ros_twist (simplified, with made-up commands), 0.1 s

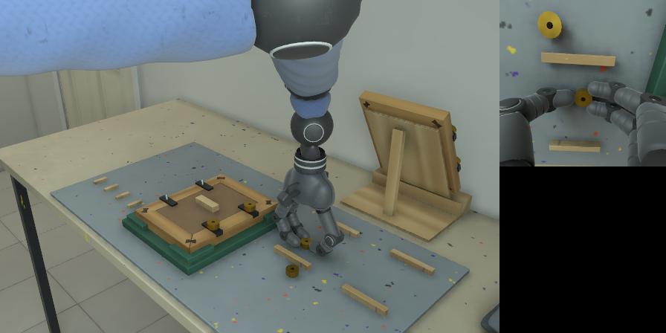R 813 -372 13, 0 0 -100, 0 100 0, 16, tips 0 -22 159, 15 16 160, -15 17 161. Base. Camera 154 -921 614, 61 66 -44, 73 -68 -1

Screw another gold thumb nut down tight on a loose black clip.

twist: {linear: {x: 0.000, y: 0.000, z: 0.000}, angular: {x: 0.00, y: 0.00, z: 0.00}}
gripper: {position: 0.000}
thumb: {thumb_x: 0.000, thumb_y: 0.009, thumb_z: -0.005}
index: {index_x: 0.000, index_y: 0.000, index_z: 0.000}
middle: {middle_x: 0.000, middle_y: 0.000, middle_z: 0.000}
cmd_vel: {linear: {x: 0.000, y: 0.000}, angular: {z: 0.00}}
